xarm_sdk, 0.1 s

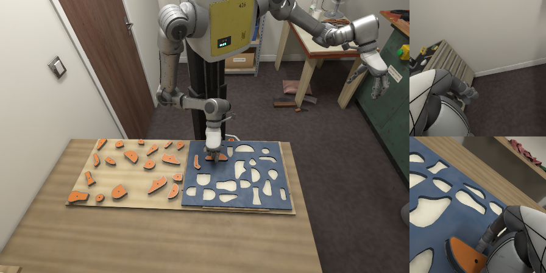R 396 -261 922, 0 0 -100, 79 -61 0, 21, tips 14 25 134, 17 76 135, 7 48 68, -11 47 60. L 582 341 1162, 0 0 -100, -100 0 0, 104, tips 9 10 133, 25 -112 135, 6 -113 135, -11 -113 131. Base. Camera 892 -568 1737, -58 30 -75, 51 86 -6
right.set_servo_cartesian([396.1, -260.6, 922.2, 180.0, 0.1, 52.4])
right.set_gripper_position(169)
right.move_thumb(14.4, 25.2, 134.1)
right.move_index(16.9, 75.7, 135.3)
right.move_middle(6.7, 48.3, 68.0)
right.move_ring(-10.8, 46.8, 60.3)
left.set_servo_cartesian([582.2, 340.8, 1161.9, 179.9, -0.1, -90.0])
left.set_gripper_position(850)
left.move_thumb(8.8, 9.9, 133.1)
left.move_index(24.9, -112.5, 134.8)
left.move_middle(6.5, -112.5, 135.3)
left.move_ring(-11.4, -113.3, 131.3)
base.move(0.0, 0.0, 0.0)

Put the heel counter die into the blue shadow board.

right.set_servo_cartesian([396.2, -260.8, 921.7, 180.0, 0.1, 52.5])
right.set_gripper_position(45)
right.move_thumb(14.9, 31.2, 133.1)
right.move_index(16.9, 70.7, 134.3)
right.move_middle(6.7, 47.6, 68.3)
right.move_ring(-10.8, 46.2, 60.4)
left.set_servo_cartesian([582.2, 340.8, 1161.8, 179.9, -0.1, -90.0])
